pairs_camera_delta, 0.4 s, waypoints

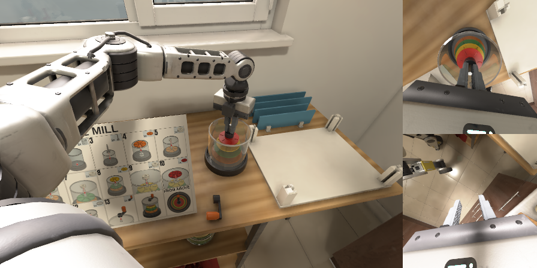R 380 136 174, 0 73 68, 56 -57 61, 41. L 95 -19 614, 0 73 68, 85 36 -39, 9. Base. Head 34 43. Camera 1355, 0 -73 -68

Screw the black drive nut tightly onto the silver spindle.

R: position x=+0 y=-1 z=+0 | L: position x=+0 y=+0 z=+0 rotation rx=+0.0 ry=+17.8 rz=+16.7 grip=-9 | head pan=-0.1 tilt=+0.0
